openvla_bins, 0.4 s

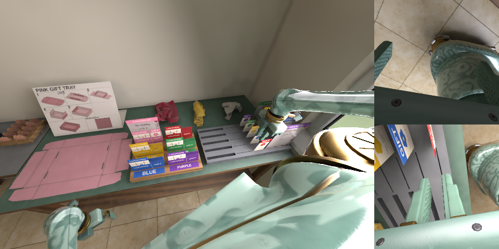R 347 54 591, -1 67 74, 18 73 -66, 16. L -383 440 541, 0 67 74, 85 -39 35, 110. Base. Head -32 48. Camera 1433, 0 -67 -74

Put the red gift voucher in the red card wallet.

164 129 138 128 128 128 37 128 128 128 128 128 128 255 128 128 128 128 128
